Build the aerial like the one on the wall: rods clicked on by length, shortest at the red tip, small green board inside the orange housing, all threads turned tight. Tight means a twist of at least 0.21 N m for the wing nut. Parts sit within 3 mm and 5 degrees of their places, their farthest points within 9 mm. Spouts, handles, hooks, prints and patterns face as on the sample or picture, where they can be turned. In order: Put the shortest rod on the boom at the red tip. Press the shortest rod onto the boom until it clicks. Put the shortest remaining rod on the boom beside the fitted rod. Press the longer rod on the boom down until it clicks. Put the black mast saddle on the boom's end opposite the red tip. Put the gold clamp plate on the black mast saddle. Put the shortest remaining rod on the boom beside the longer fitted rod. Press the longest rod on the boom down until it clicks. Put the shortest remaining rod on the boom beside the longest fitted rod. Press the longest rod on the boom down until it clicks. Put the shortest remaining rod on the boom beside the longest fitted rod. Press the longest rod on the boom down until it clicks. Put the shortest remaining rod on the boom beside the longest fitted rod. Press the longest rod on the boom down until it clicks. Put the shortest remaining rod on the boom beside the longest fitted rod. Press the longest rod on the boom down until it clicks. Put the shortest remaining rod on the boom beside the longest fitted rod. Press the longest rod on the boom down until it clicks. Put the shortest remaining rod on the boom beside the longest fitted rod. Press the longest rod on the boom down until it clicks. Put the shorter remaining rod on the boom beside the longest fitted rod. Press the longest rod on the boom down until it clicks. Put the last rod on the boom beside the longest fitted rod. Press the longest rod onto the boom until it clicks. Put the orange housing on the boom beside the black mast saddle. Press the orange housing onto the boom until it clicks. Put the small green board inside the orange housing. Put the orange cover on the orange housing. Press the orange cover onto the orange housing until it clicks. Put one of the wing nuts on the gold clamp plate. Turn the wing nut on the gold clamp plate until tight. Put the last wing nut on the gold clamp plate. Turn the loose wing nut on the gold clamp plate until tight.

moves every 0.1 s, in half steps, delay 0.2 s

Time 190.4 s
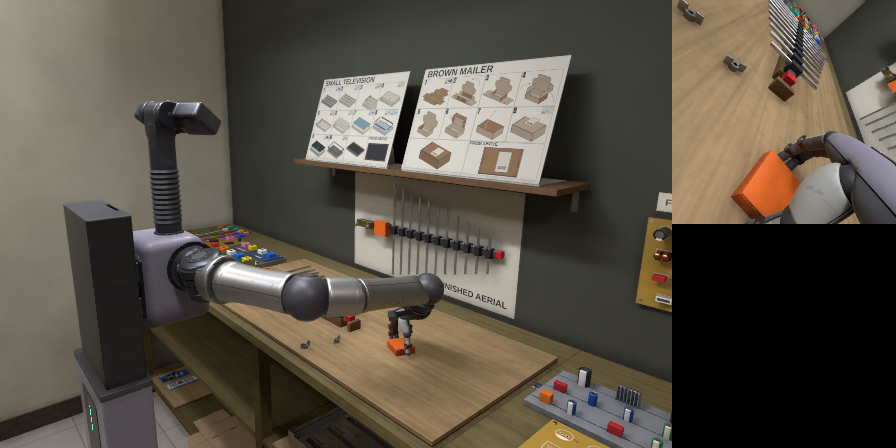C513 R542634515500600500469500595061t513503605i520576605m506576605r492534555e488581459

Rt500503500i500495500m500495500
Rt500499500i500499500m499500500
Rt500505500i500498500m500498500
Rt500513499i499496500m500496499r500500498
Rt501518499i499493500m500493499
Rt501516499r500500497
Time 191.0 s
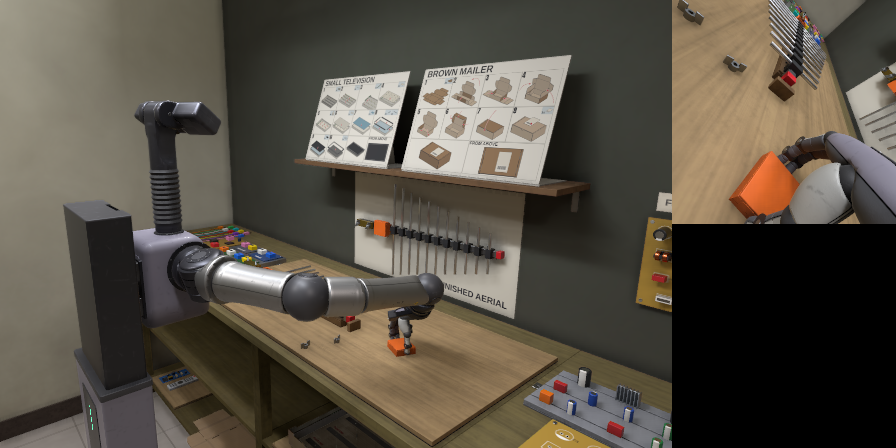C513 R542634515500600500469500595053t513505605i520570605m505570605r492534555e488581459

R498482502500498500500t501516498i499490499m500490498
R495452506500496500500r500500498
R482420518500492500500r500500498
R460400539500486500500
R436404562500482500500m499492499r500500498e500486500
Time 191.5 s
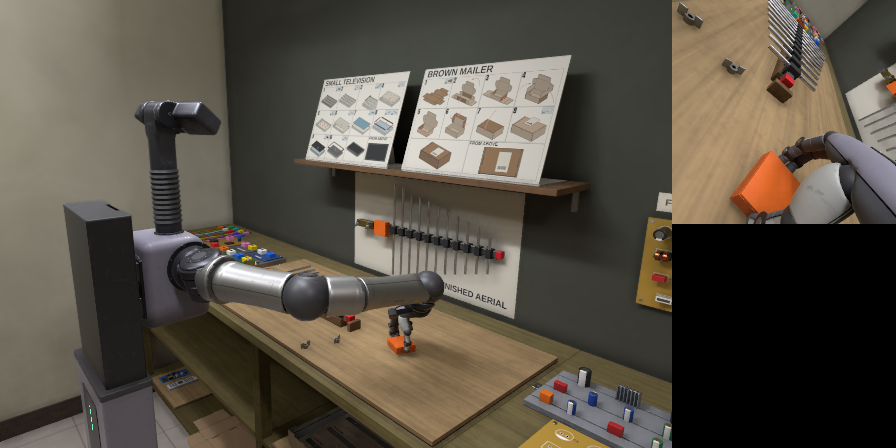C513 R542631515499600500468500595050t513507604i520569605m506569605r492534552e488580459

R416424583500478500500e502490504
R405450598500478500500e507494511
R398472603500478500500r500501498
R394486607500478500500
R392494607500476502500
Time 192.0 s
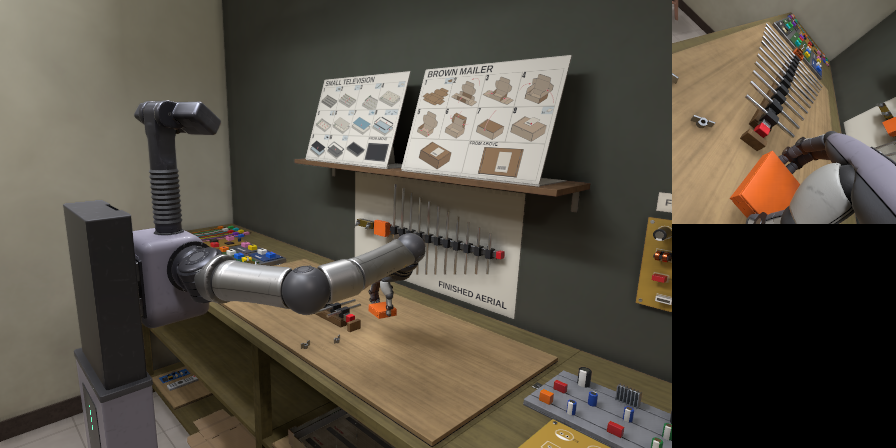C513 R528614529500600500456500590050t513507604i519569605m505569605r492534549e488577459

R394496607500476502500
R396498605502478502500t500517499r500501499
R407506592502480500500
R427520572502484500500
R454524544500490500500
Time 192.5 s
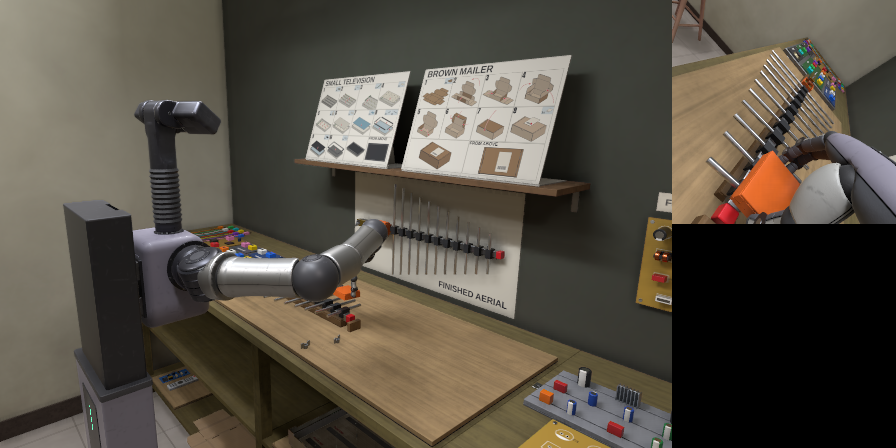C513 R506612552499600499442500581050t513507604i519569605m505569605r492535547e492573468

R476518522
hold
hold
hold
B500501500
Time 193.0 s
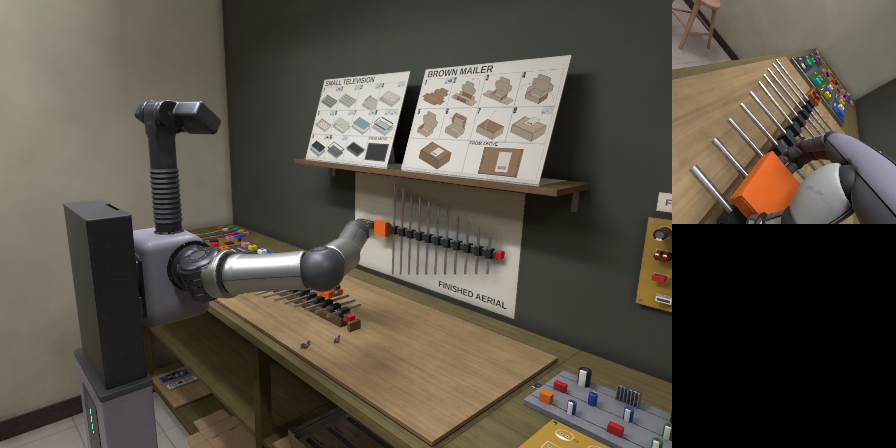C513 R496616561499600499436500577050t512507605i519569605m505569605r492536547e495572475

B500506500
B500515500
B500526499
B500538499
B500547499
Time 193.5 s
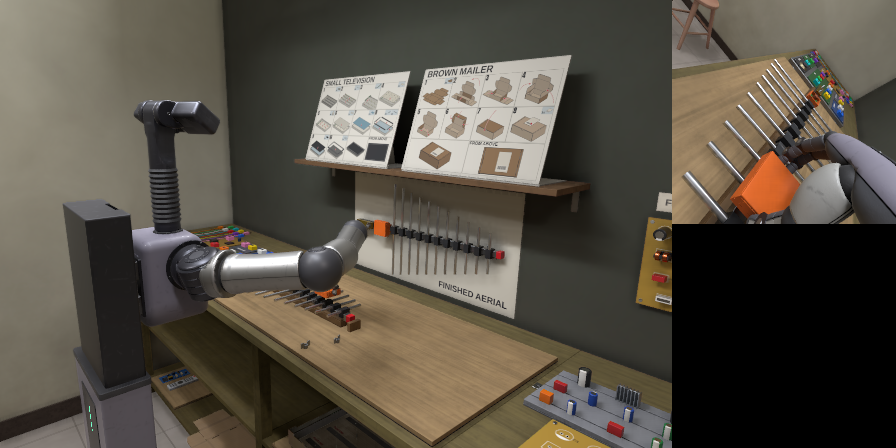C513 R494616564499600500436500577050t512507605i519569605m505569605r492536547e493572476

B501555499
B501561498
B501566498
B500569498
B500570498
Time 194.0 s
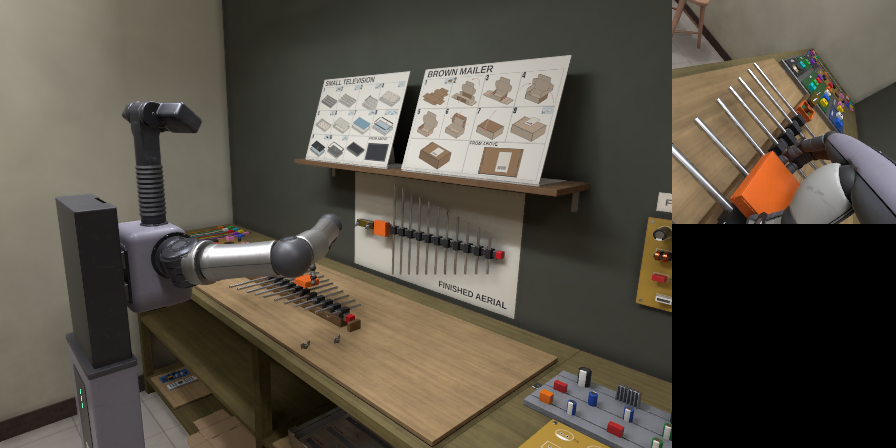C513 R477616585499600500436500577050t512507605i519569605m505569605r492536547e477572496

B500569498
B501565498
B501560499
B501554499
B500546499
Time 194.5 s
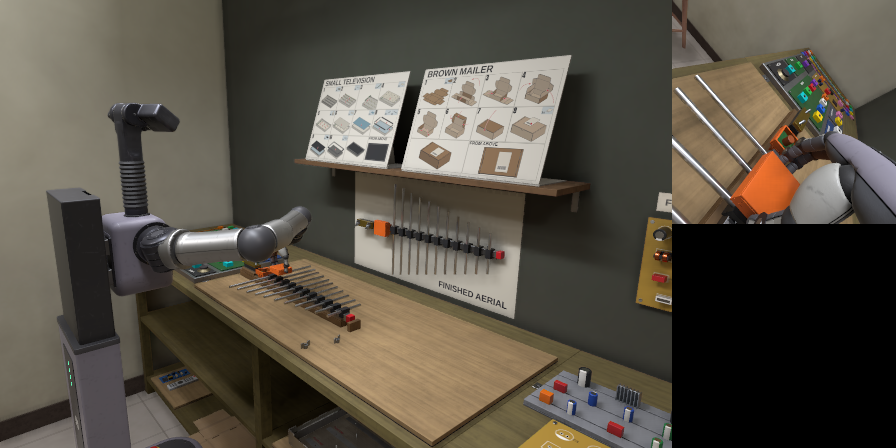C513 R454615612500600499437500577050t512507605i519569605m505569605r492536547e454572523

B500537499
B500527499
B500516499
hold
hold
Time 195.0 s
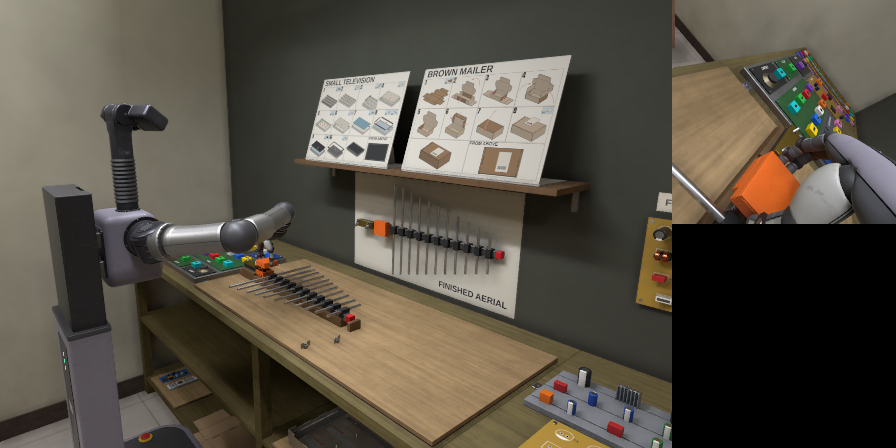C513 R442615628500600499437500578050t512507605i519569605m505569605r492536547e440572540

hold
hold
hold
hold
hold
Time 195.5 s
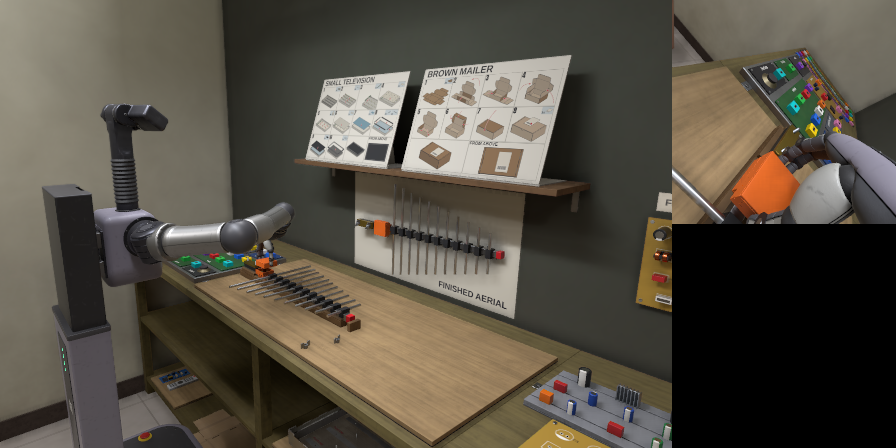C513 R442616628499600500437500578050t512507605i519569605m505569605r492536547e439572541

R491508513500498500500
R486518525500496500500
R486518525
hold
hold
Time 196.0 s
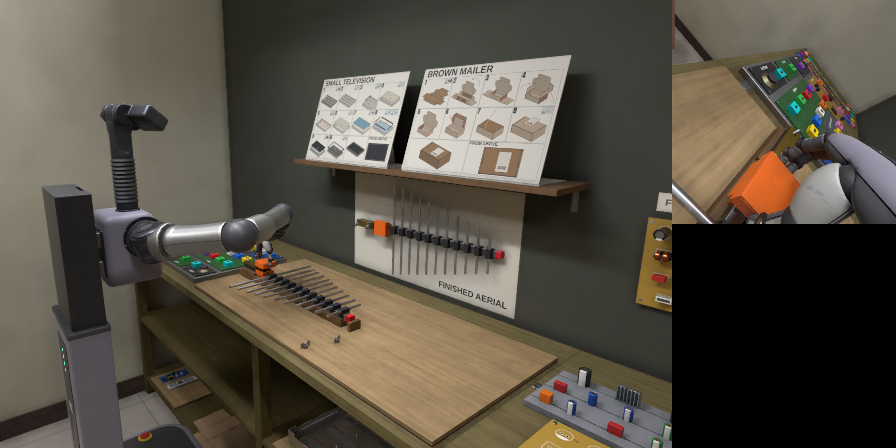C513 R440617630499600500436500577050t512507605i519569605m505569605r492536547e439572542

R498498502
hold
hold
R496500502502500496500
R492504503505502492500
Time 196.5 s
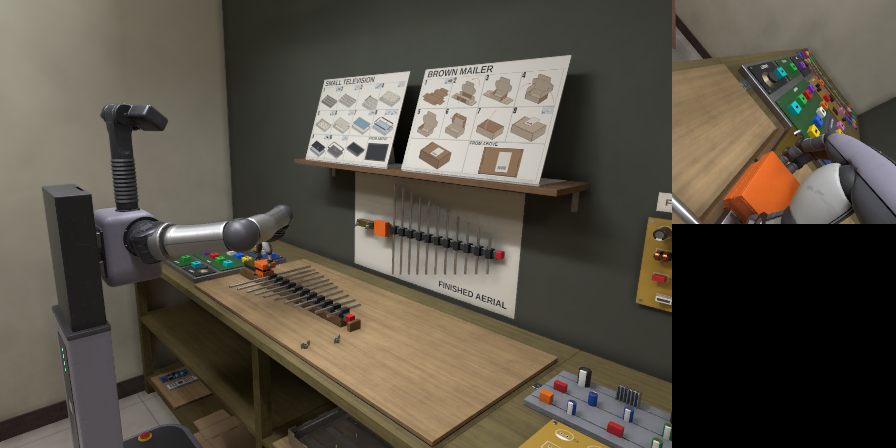C513 R440618631499600500436500577050t512507605i519569605m505569605r492536547e440572544

R492510501
R494516501
R498518502502500498500
R498518502
hold
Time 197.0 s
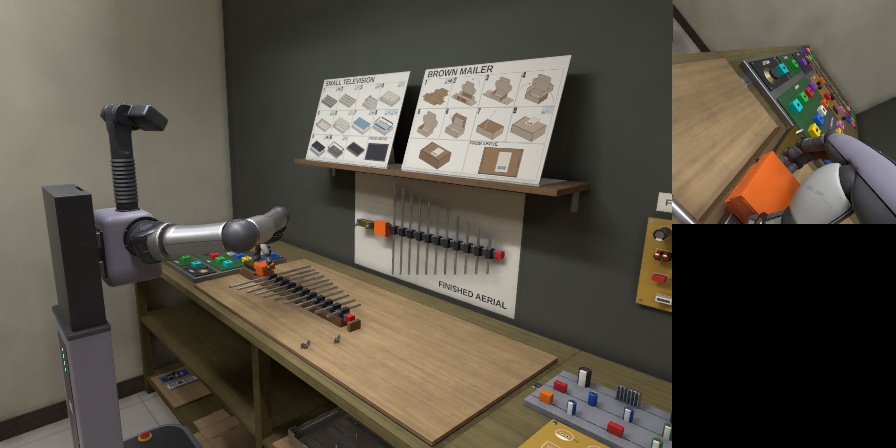C513 R439620632503600502436500577050t512507605i519569605m505569605r492536547e439572543

R498506500
hold
hold
Rt500513499i500494500m500494499
R498498502t500504500i500498500m500498500
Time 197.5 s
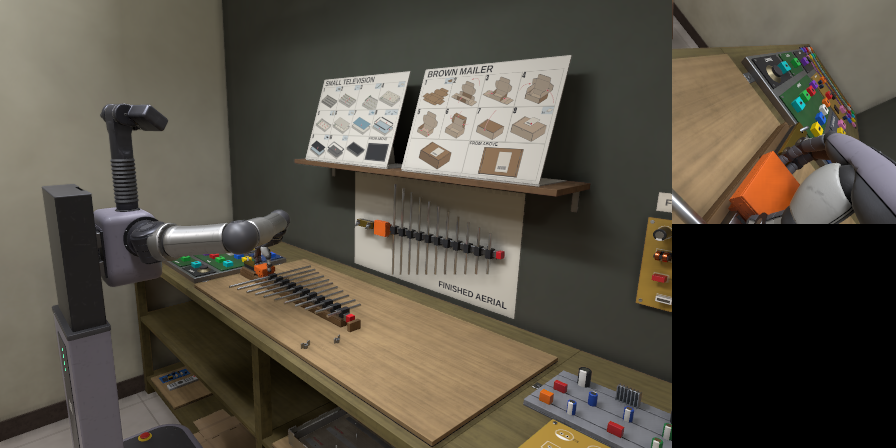C513 R439622632503600503436500577050t512506604i520569605m505569605r492536547e439573543

R498496502t500499500i500501500m500501500
R498494502t500498500i500502500m500502500
R498484500t500497500i500503500m500503500
R498474500500500504500t500496500i500504500m500504500
R498472504501500506500t500497500
R495476510501500508500t501500500i500504500m500504500r500499504
R488486521501500506500r500499505
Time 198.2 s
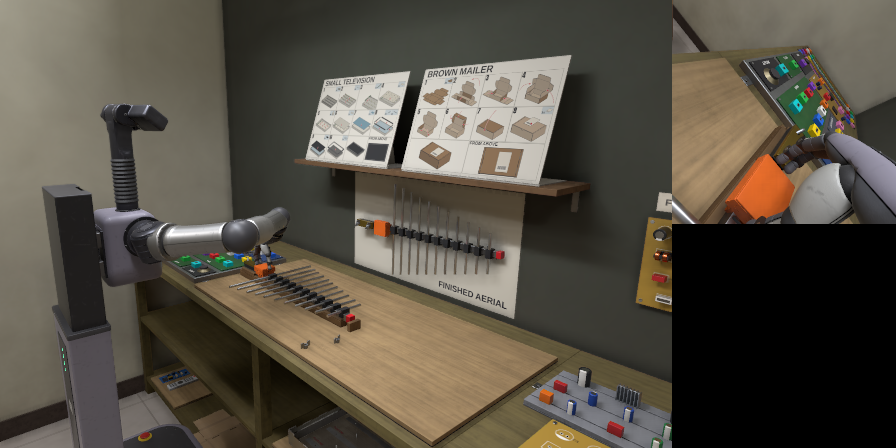C513 R439619632502600502436499577059t512502605i520573605m505573605r492536547e439573543

R481492530502500504500r500500506
R477498536r500499505
R477502536500500502500
R482508526r500499502
R488512517
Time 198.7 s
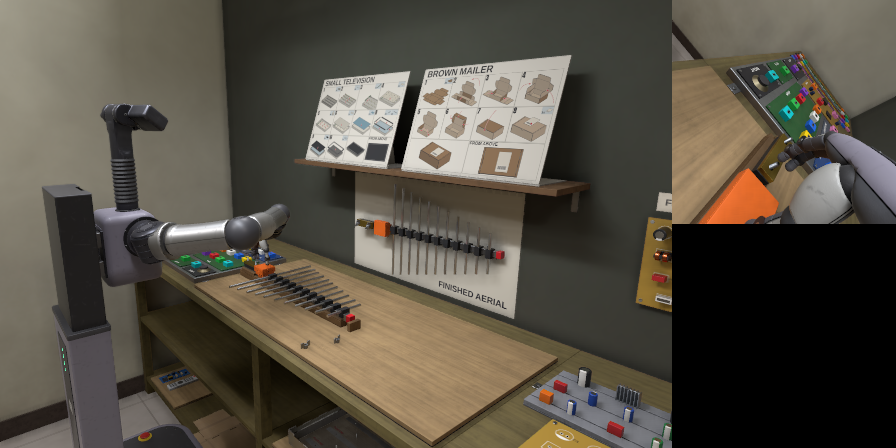C513 R436617637498600504436496577061t513502604i520576605m505576605r492534554e440571546

R493516507r500500501
R498520502
R498526498
R500532498
R502532498t500502501
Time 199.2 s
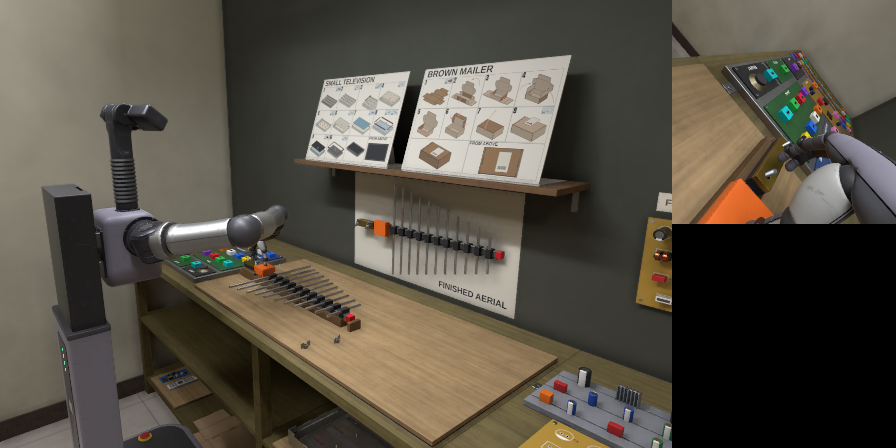C513 R434619640498600503436496577063t513501604i520576605m505576605r492534555e441571550

Rt501503501
R504530496t501504501
hold
Rt501505501
R504526498
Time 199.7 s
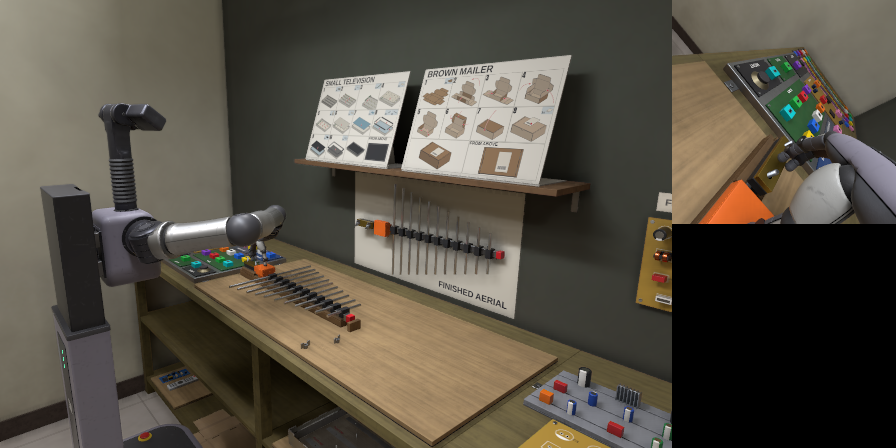C513 R434619640500600502437499577063t512501604i520576605m505576605r492534556e441570550

R504506498
R502480498t502505501e499506490
R502448498e497498490
R498424500t501501500
R496436500t500498499
R496464502t499497499
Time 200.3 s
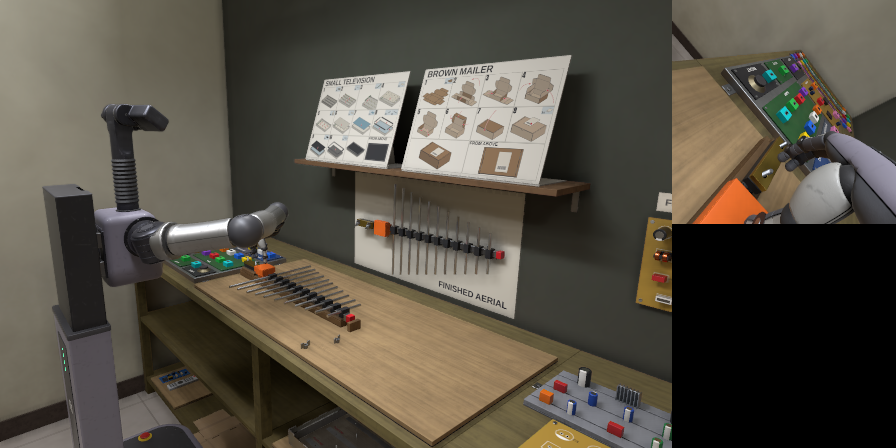C513 R435615639498600502436497577058t513505605i520576605m505576605r492534556e441571549

hold
hold
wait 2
R498500500t500499500i499502500m500495499
Rt500495500i497506500m499481492
Rt500490500i495510499m499464474
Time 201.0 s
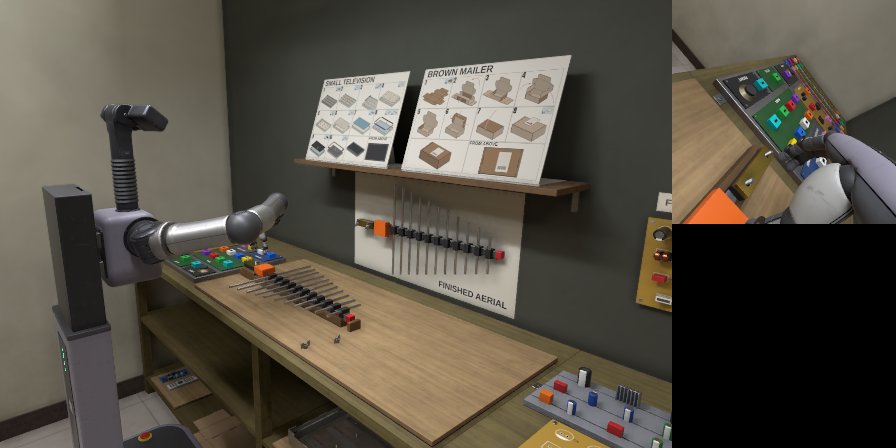C513 R435609639497600503436496577061t513503604i520576605m505576605r492534556e440568549

Rt500489499i494510498m500468463
Rt500492499
hold
Rm501498494
Rm501500495
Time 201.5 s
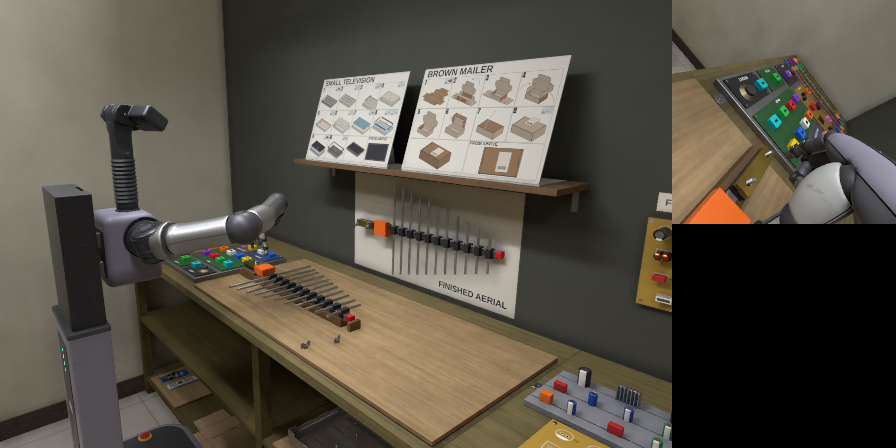C513 R435609639497600503436496577059t513491604i513588604m504538570r492534556e440568549

hold
hold
R511500469500502500500t500504501i500497501
R524500434500506500500t500514501i500484502
R540498393500510498500t500516501i500483502
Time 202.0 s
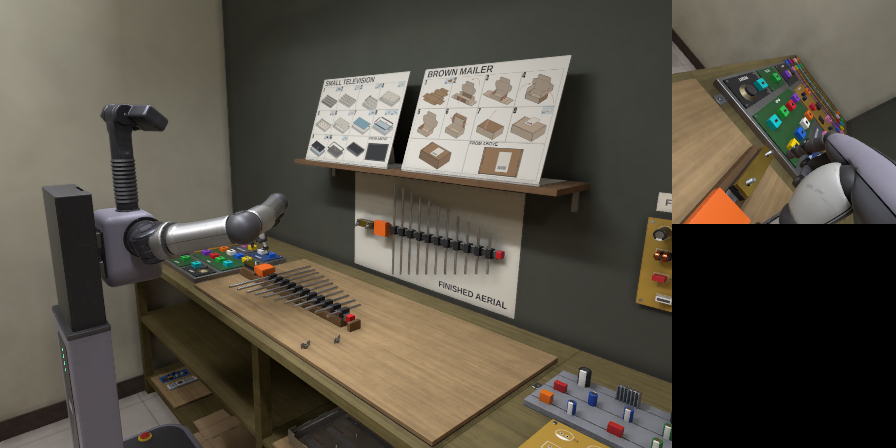C513 R435609639497600503436496577060t513490603i513589604m506537562r492534556e440568549

R548498370500514498500t500512500i500486500
R553498356498514498500t500511500i500489500
R555498354498514500500t500513500i500489500
R557500355496514500500t500513500i500488500
R557500355498514500500t500510500i500495500
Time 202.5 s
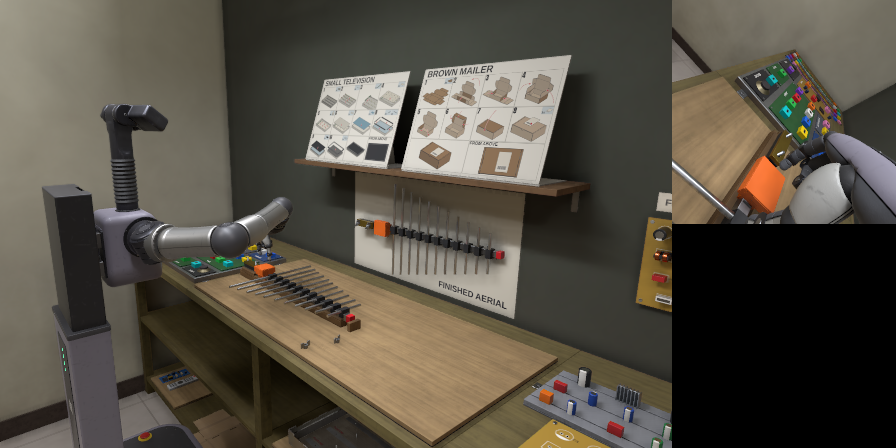C513 R443609618498600504442496582033t513507605i513569605m506537562r492534556e434573530

R558500353498514500500t500503500i500495500
R556498352498514500500t500503500
R558498353496514500500t500502499i500495499
R558498353496514500500t500509498i501491498m500500498r500500498
R558498353496514498500t500501500i500501500m499500500r500501500
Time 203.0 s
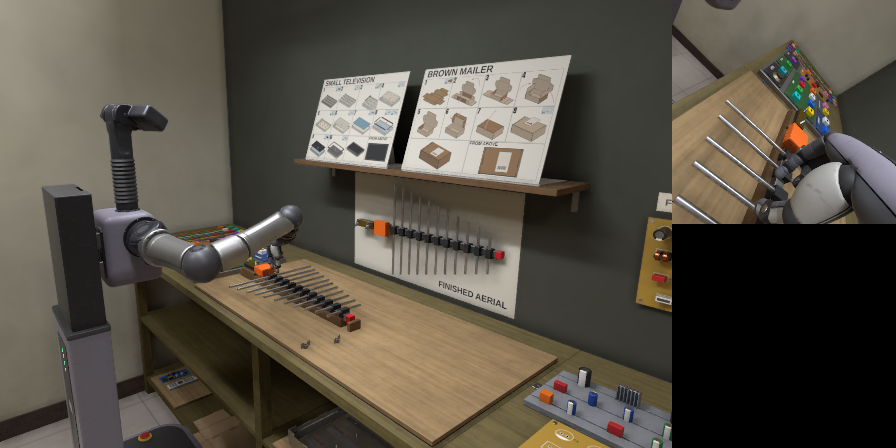C513 R456609586499600503451496587015t513520605i513558606m506537562r492534556e421583513

R558498353496514498500i500503501r500500501e478506482
R558498353496514498500m500500501r500500501
R560500353496514500500
R560504353498514500500
R557514357498514500500
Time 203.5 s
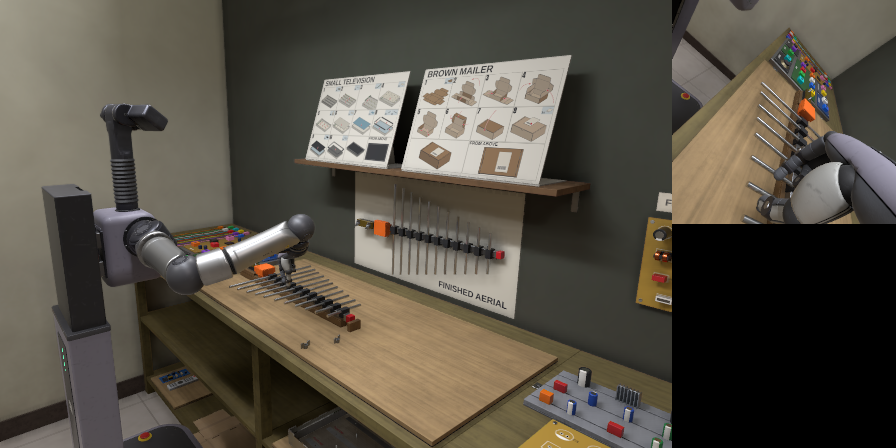C513 R468609554500600502461498592011t513523604i513556605m505537562r492534556e414587508

R552540368496514500500
R545564386496514500500
R531578421
R518576455496506498500
R510552483
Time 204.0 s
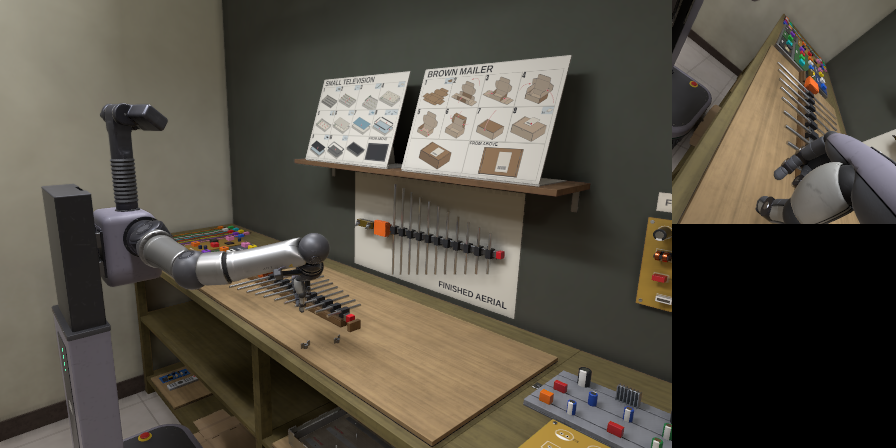C513 R480615524499600502471498596012t513522604i513556606m505537562r492534556e418584511

hold
hold
hold
hold
hold
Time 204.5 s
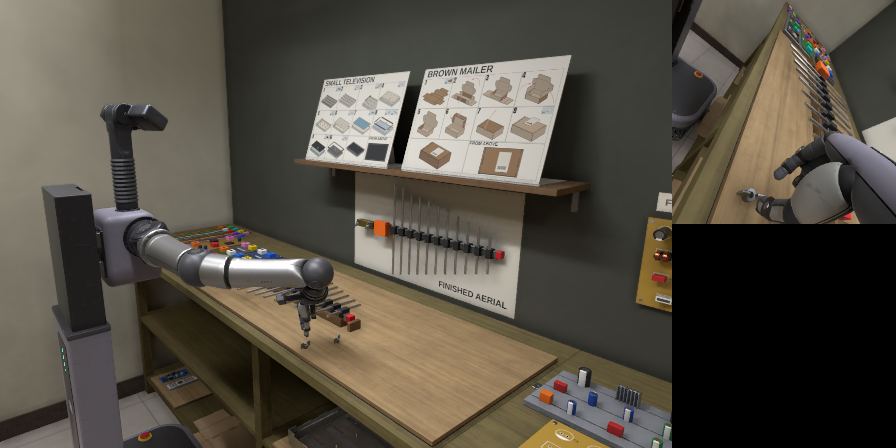C513 R482625517500600500473500596012t513522604i513556606m505537562r492534556e420584513

hold
R500498504
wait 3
R498514502
R498532500
R498542500
R498542500
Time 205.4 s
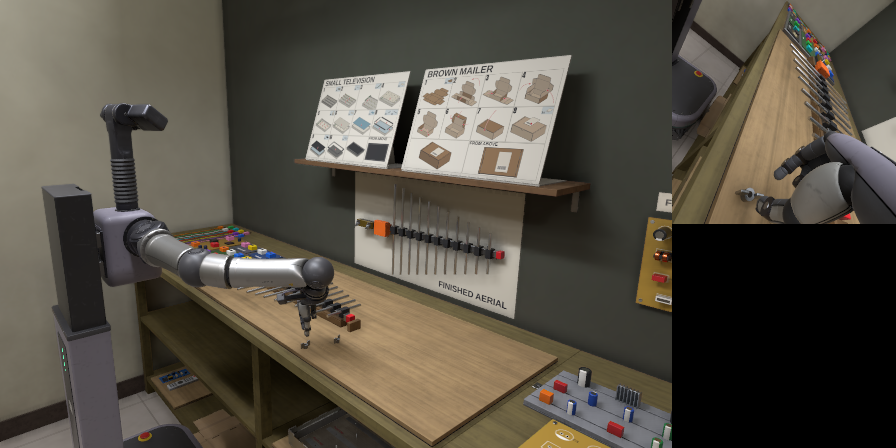C513 R483626518500600500473500596012t513522604i513556606m505537562r492534556e420584513

R498534502
R498528502
R498516502
hold
hold
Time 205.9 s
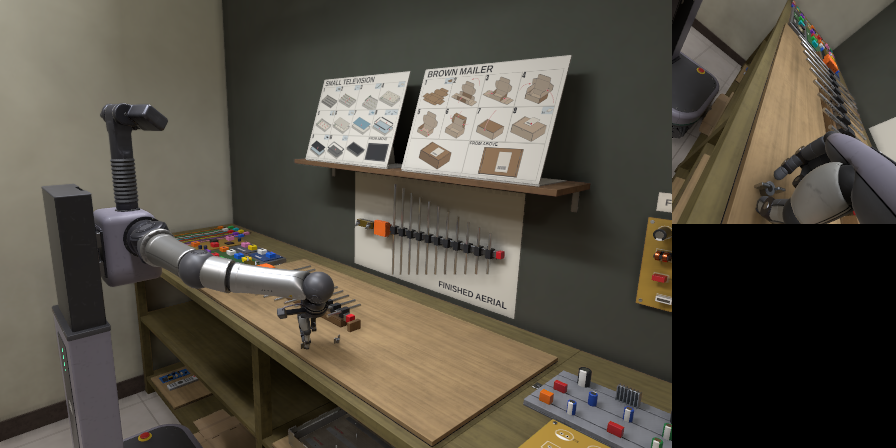C513 R483634517500600500473500596012t513522604i513556606m505537562r492534556e421585513

Rt500505500i500495500
hold
Rt500505500i500494500
Rt500505500i501493500
Rt500504500i501492499
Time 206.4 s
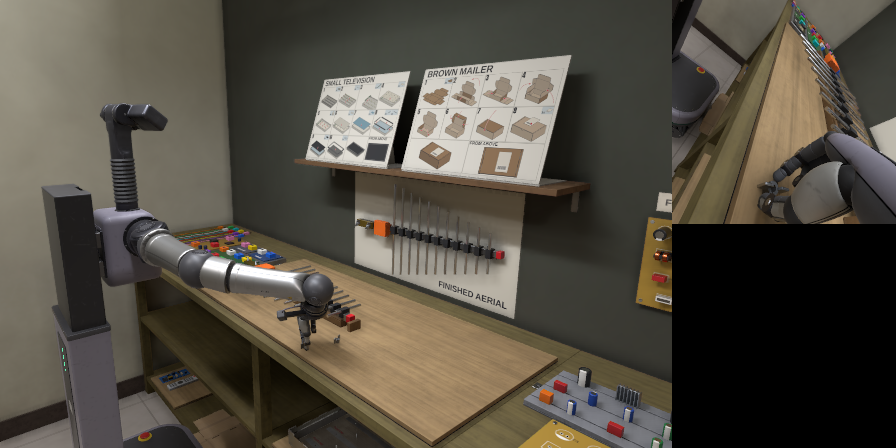C513 R482635518500600500473500596007t513526605i513554606m505537562r492534556e421585513

Rt500505500i501490499
Rt500501500i501493499
Rt500505498i501490497m500500499r500500499
Rt501510496i502487495m500500497r500500497
Rt501512496
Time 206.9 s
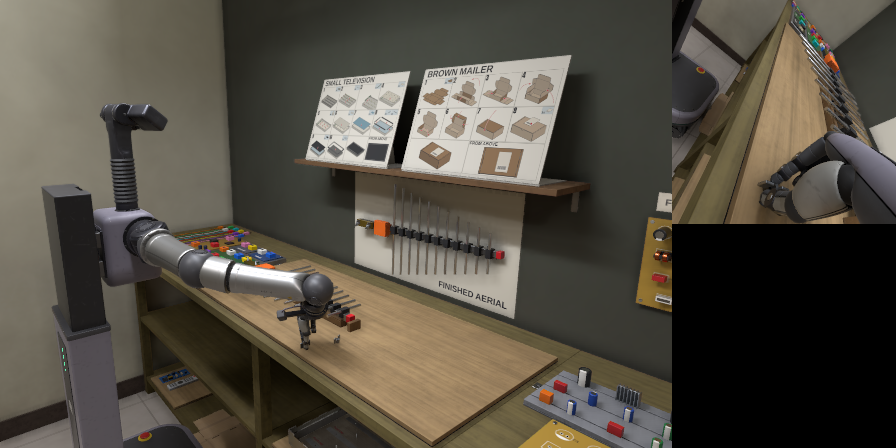C513 R482635518500600500473500596002t513528605i513550607m505537562r492534556e421585513

R498496500t501513496i502487496m500500497r500500498
R498466504500498500500t501512497m500500497r500500498
R495430512500494500500t501511497r500500498
R484396539500484500500m500500497r500500498
R472384568500474500500
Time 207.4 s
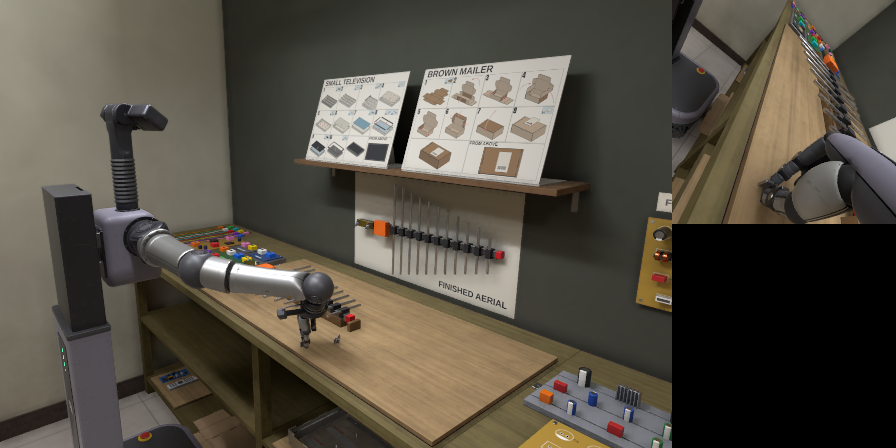C513 R482633518500600500473500596001t513530605i513549607m505537558r492534552e420585513

R457396598498468500500m500500498r500500498
R447420620498466500500m500500498
R441446635500466502500
R439468645502466502500m500501498r500501498
R438484651502466502500
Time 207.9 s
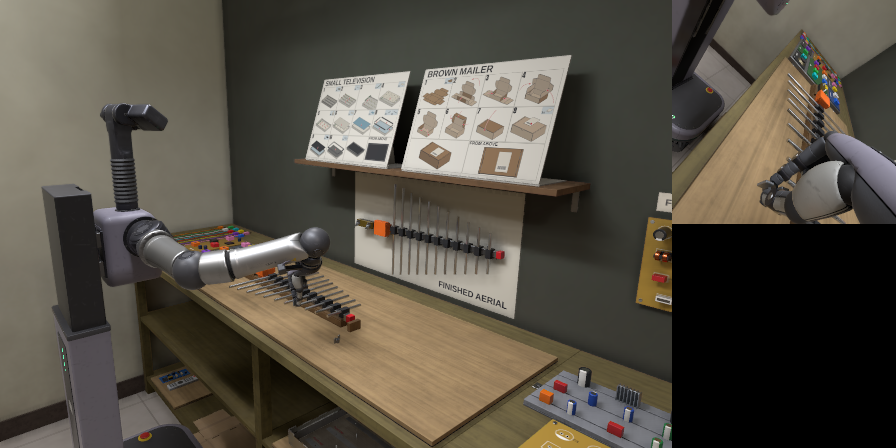C513 R475612535501600499454501589001t513529605i513549607m506537554r492534549e418585511

R436494653502466502500
R434498653502466502500
R434500651502466502500r500501499
R436502651502466502500
R436502653502466500500
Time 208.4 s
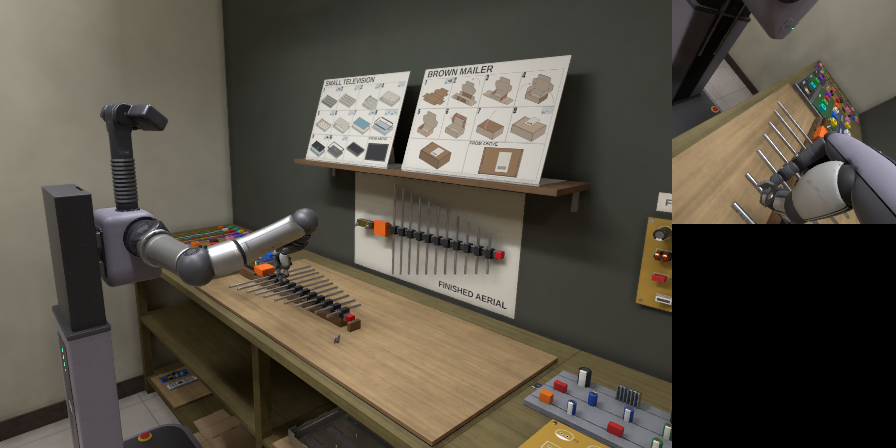C513 R462608567500600499433501574001t513529605i513549607m506538553r492535547e420583512

R436502653502466500500
R436500653502466500500e559462584
R436502653502466502500e559468598
R436502653502466502500
R436502653502466502500
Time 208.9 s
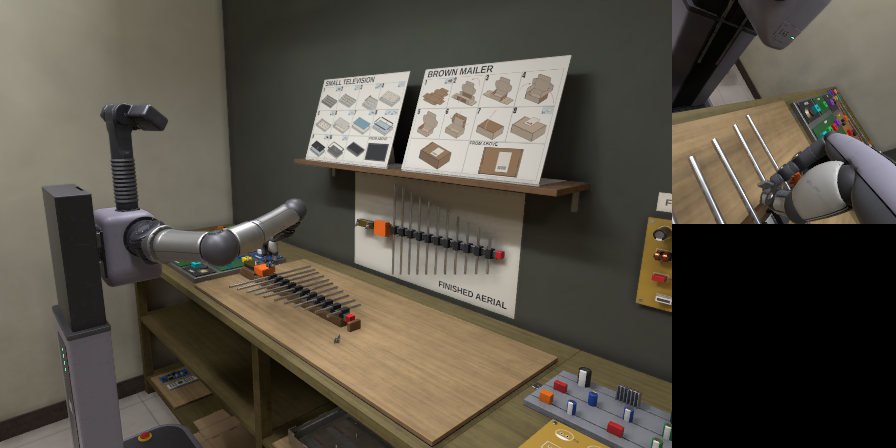C513 R449608599501600499416501555001t513529605i513549607m506538553r492536547e431575525

R436502651502466502500
R436506649502466500500
R441516639502468500500
R454534606502474500500
R470548568502482500500
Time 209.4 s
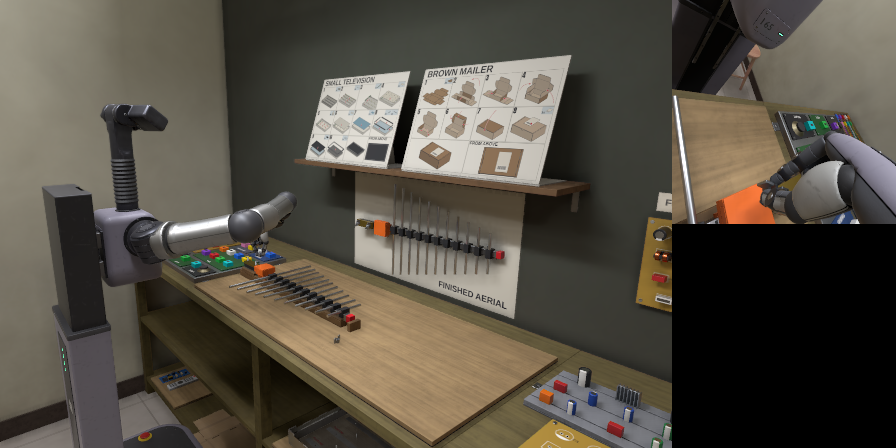C513 R436609631500600500405500532001t513529605i513549607m506538553r492536547e441568552

R485540531
R493522511
hold
hold
hold
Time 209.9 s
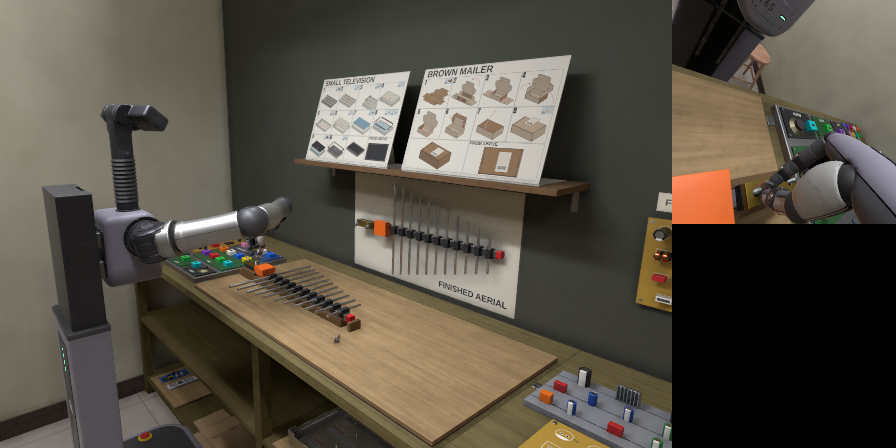C513 R431616643500600500402499522001t513529605i513549607m506538553r492536547e442569568

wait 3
R496498498
hold
hold
R498500500
hold
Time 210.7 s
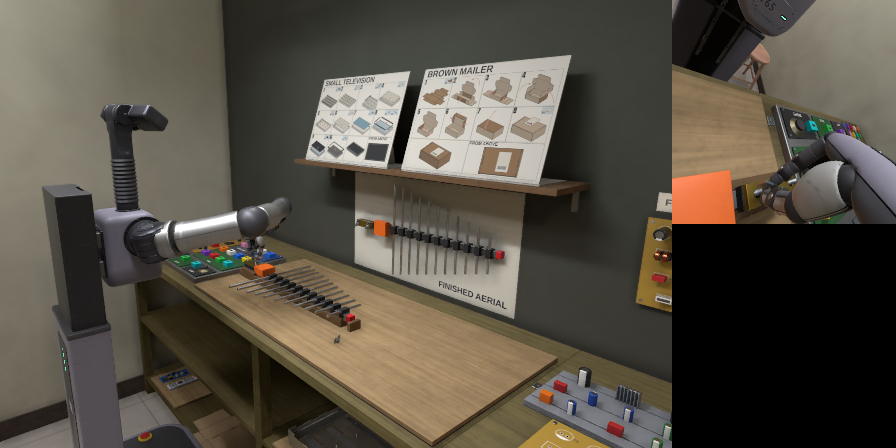C513 R430616643500600501402500522001t513529605i513549607m506538553r492536547e442569568

hold
R498504502502500504500
R498510504503500508500e504522498
R498518502503498508500e504524498
R498522502
R498516500502500502500
hold
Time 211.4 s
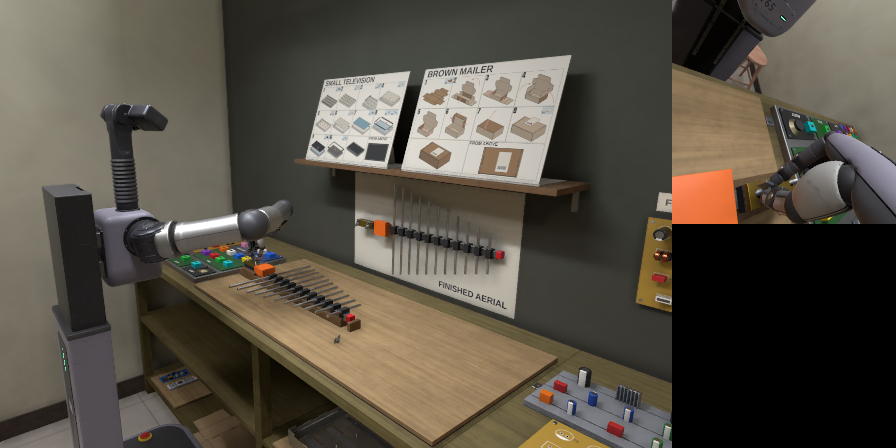C513 R430618643496600502402496521001t513529605i513549607m506538553r492536547e443571568

hold
R498502502
hold
R498502502500508500500
R498502502498548500500
R498502500498596500500
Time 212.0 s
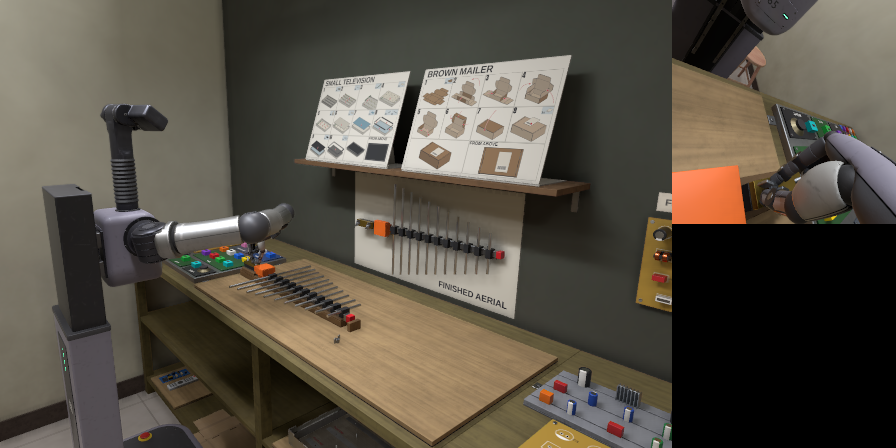C513 R430620643495600503402494521001t513529605i513548606m506538553r492536547e443573568

R498502500500630500500
R498502500502640500500e480476394
R498500502502626500500t503512496i502488496
R500500504502606502500e472438449
R500500504502590502500e465406483
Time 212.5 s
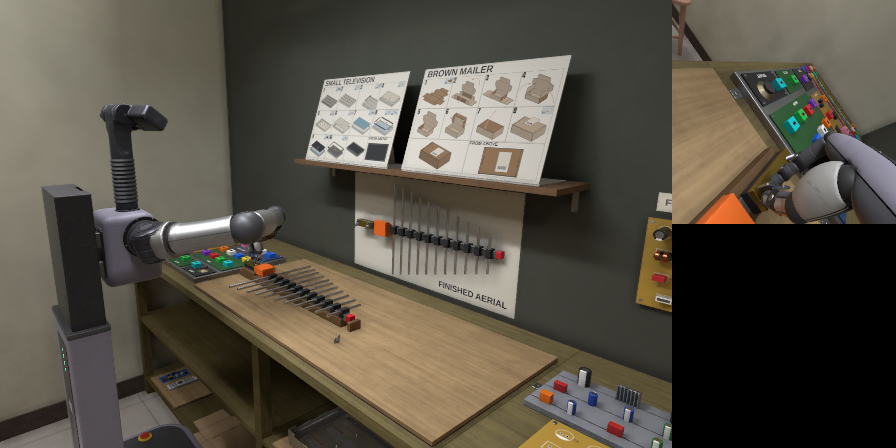C513 R430620643499600504435496576001t511529605i513549607m506538553r492536547e441569552

R500500502502584500500
R498502500502580500500e454388524
R498502500500578500500
R500502500500576500500
R500502500500584500500
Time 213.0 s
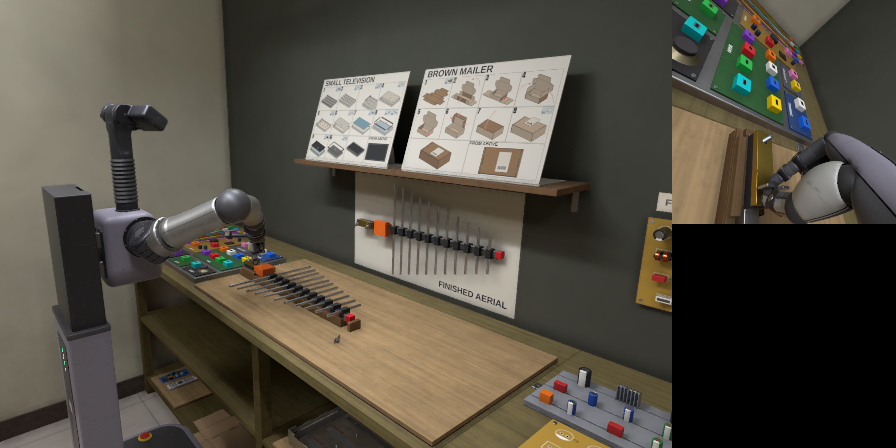C513 R431620643502600505501495600002t511529605i513548606m506538553r492536547e434551548

R502502500500602500500t505512496
R502500500500622500500
R500500500500636498500
R500500502500646496500e474472636
R500502502500650496500
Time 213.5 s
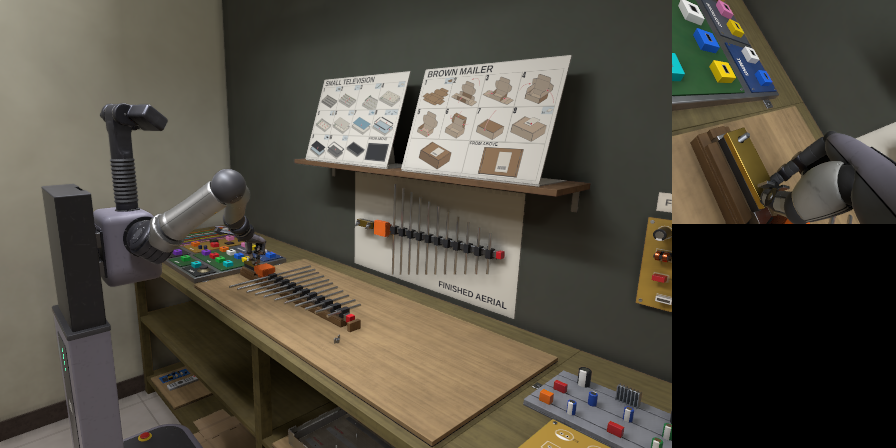C513 R431620643503600502563496577001t513529605i513549607m506538553r492536547e430541559

R498502500500640498500
R496502500500596498500
hold
hold
hold
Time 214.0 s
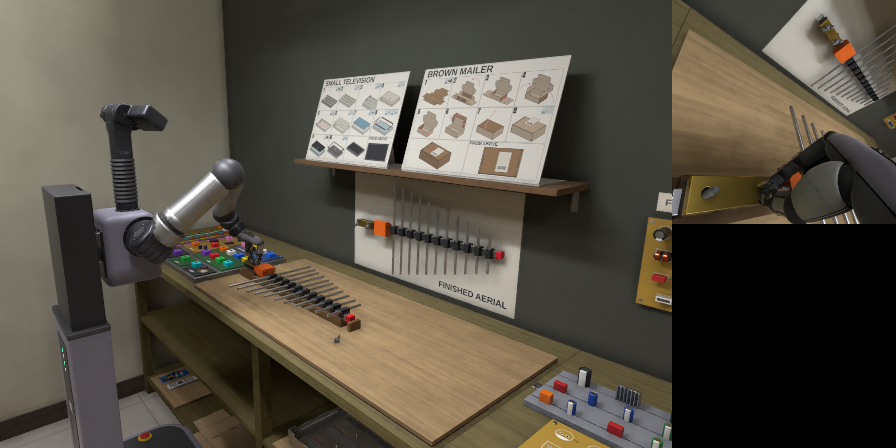C513 R431620643505600498599495488002t514529605i513548606m506538553r492536547e424538585

R500500500500494500500t502512496i502490496
R500498500499454506500t501506499i501495499e518502453
R500492500501408512500t500499500i499500500
R500488500501372512500t500498500i499501500e542518367
R498482500501360506500t500497500i500502500e539530357
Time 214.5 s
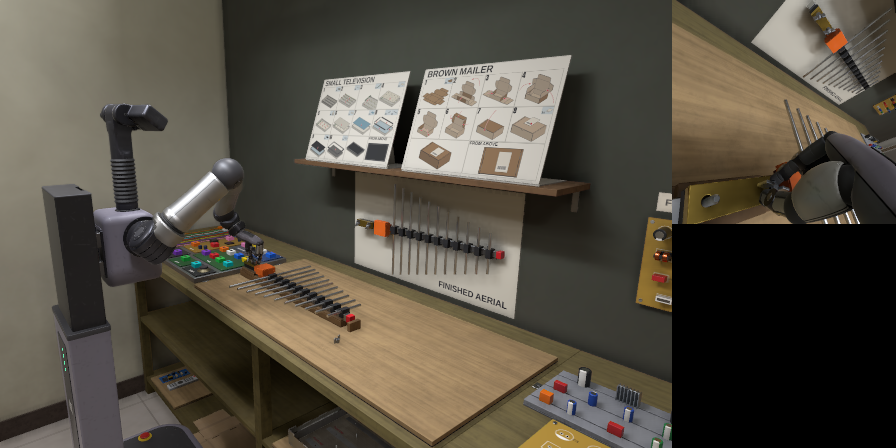C513 R431620643504600498599495489002t514529605i514549606m506538553r492536547e424538584

R496480500502358502500t500497499i500503499e530542366
R496480500500362500500t500497500e517538383
R498484500500374498500t499500500i499504499m500498503r500499503e506528414
R500484502502388498500i500502500m500499503r500498505e509532443
R500486504502398498500i500500499m500499506r500498506e520546460
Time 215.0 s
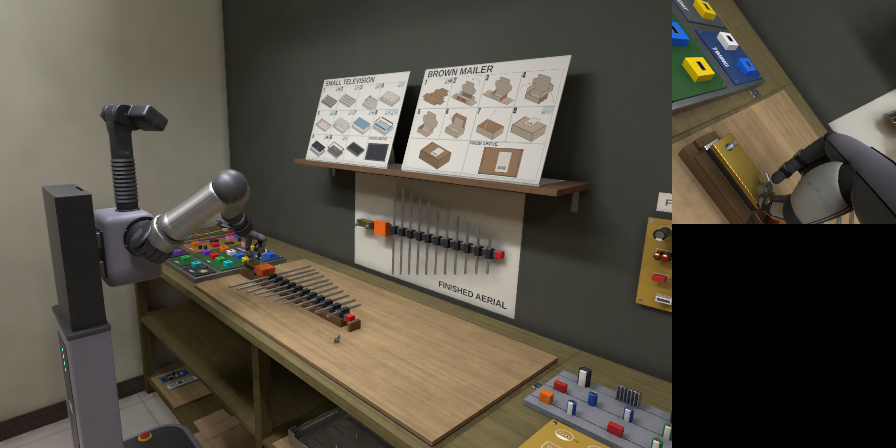C513 R430618642499600499564502577008t514525604i513552606m506538553r492536547e431543557

R500492504502402500500i500499500m500500504r500499505e530566475
R500496502502400500500r500500504e535576491
R500498502500394500500m500500502
R498498502500380500500
R496502502500368500500m500500502
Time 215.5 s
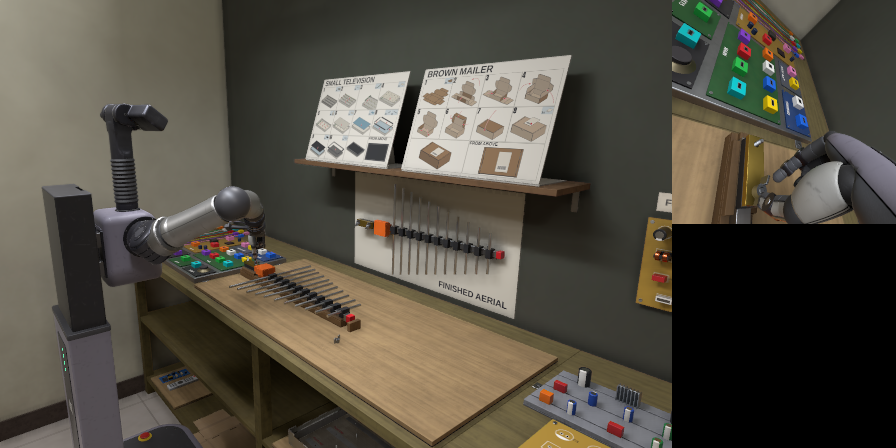C513 R431615642500600499491501600007t513525605i513553606m506537559r492534554e435554548

R496508502502358500500m500500502
R496514502502366502500e519538596
R496512502502406502500m500500502
hold
hold
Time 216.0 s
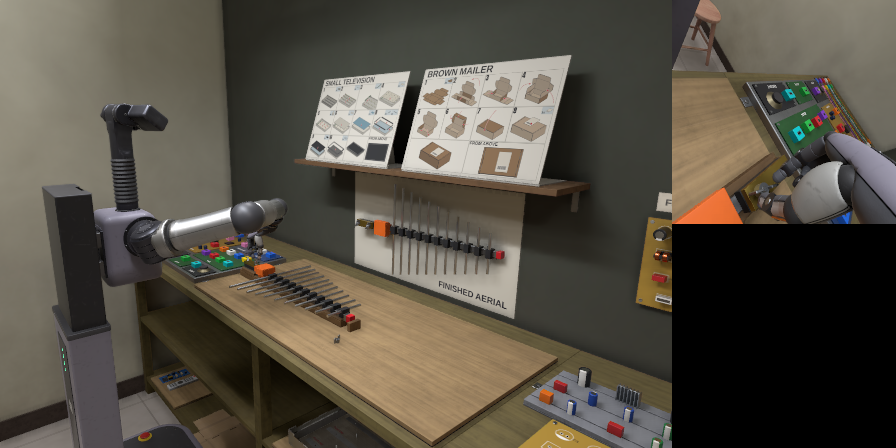C513 R431616643500600499414501550006t513526605i513553606m506536561r492534555e441565562

hold
hold
R498508502500548498500
R498514502500596498500
R498514498500630498500
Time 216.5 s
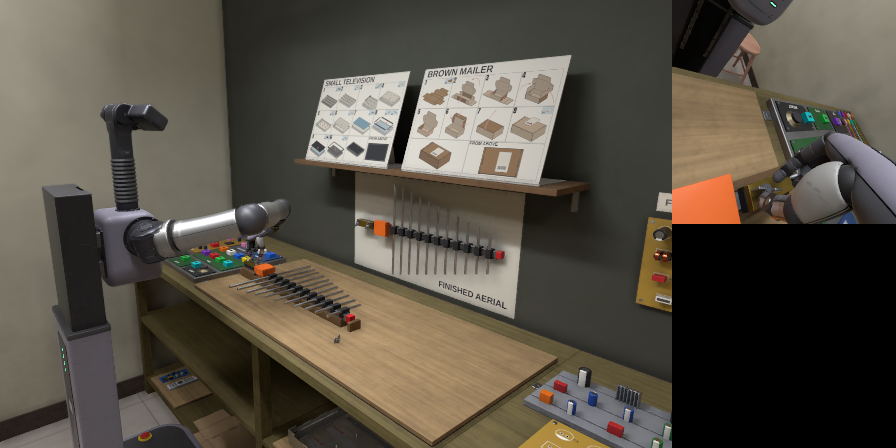C513 R431617643500600499405500531006t513526605i513553606m506536563r492534555e442567566

R498504498502634500500e478466414
R496500502502624500500
R496498504504610502500
R498498504502600502500t500501500i500498499
R498498502502594502500
